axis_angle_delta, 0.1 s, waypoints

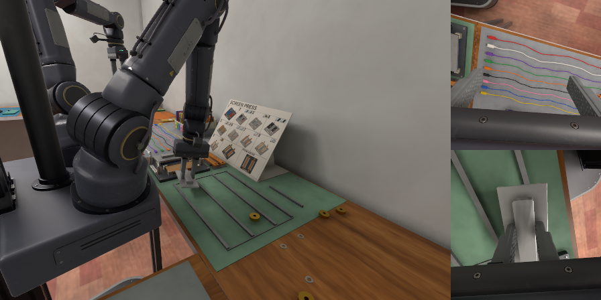R 312 -74 67, -14 5 -99, -91 38 15, 24. L 320 481 365, 0 0 -100, 0 100 0, 110. Base. Camera -60 -624 408, 66 66 -35, 72 -69 4

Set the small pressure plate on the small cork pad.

right position: 2.1 4.8 1.4; rotation: -0.07 -0.08 -0.99 25.3; gripper: 1.8
left position: 0.0 0.0 0.0
base: 0.0 0.0 0.0
